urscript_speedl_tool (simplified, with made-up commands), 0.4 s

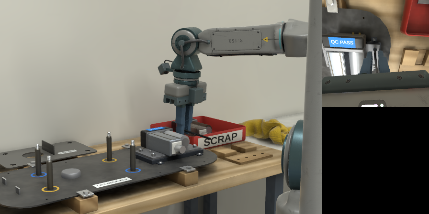R 56 306 1302, -5 100 5, 70 0 71, 13. Camera 1192, 0 19 98, 100 0 0

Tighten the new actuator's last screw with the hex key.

speedl(in_tool([0.001, 0.000, 0.000, 0.00, 0.00, 0.00]), a=5)
rq_move(255)
